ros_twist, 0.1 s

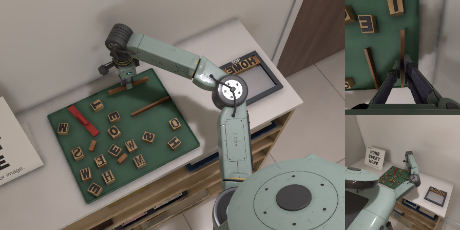R 818 -40 62, 0 1 -100, 97 -23 0, 7. Base. Camera 147 267 1226, 36 -27 -89, -61 -79 -1

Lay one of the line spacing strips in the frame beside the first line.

twist: {linear: {x: -0.092, y: -0.157, z: 0.040}, angular: {x: -0.03, y: 0.02, z: -0.09}}
gripper: {position: 0.000}
cmd_vel: {linear: {x: 0.000, y: 0.000}, angular: {z: 0.00}}
